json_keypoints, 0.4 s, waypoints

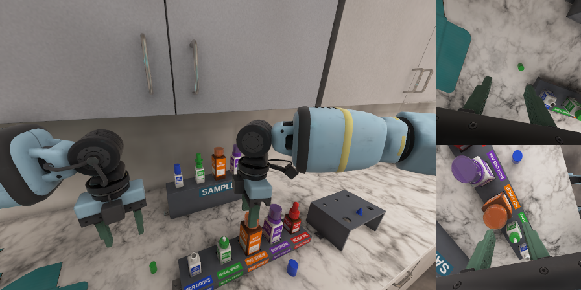R 493 -82 173, -1 0 -100, -99 -12 1, 44. L 445 215 163, 1 0 -100, 49 -87 0, 52. Base. Camera 198 0 473, 94 0 -34, 0 -100 0
{"right": {"points": [494.2, -81.6, 293.2, 524.9, -77.8, 173.0, 461.8, -85.5, 173.4]}, "left": {"points": [444.5, 215.3, 283.3, 462.9, 183.8, 163.5, 427.7, 246.5, 163.2]}, "base": [0.0, 0.0, 0.000]}

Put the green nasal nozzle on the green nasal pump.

{"right": {"points": [494.2, -80.4, 293.0, 524.9, -77.0, 172.8, 461.8, -84.6, 173.2]}, "left": {"points": [551.3, 276.5, 231.5, 594.5, 261.6, 115.5, 560.2, 320.3, 115.1]}, "base": [0.0, -0.2, 0.000]}
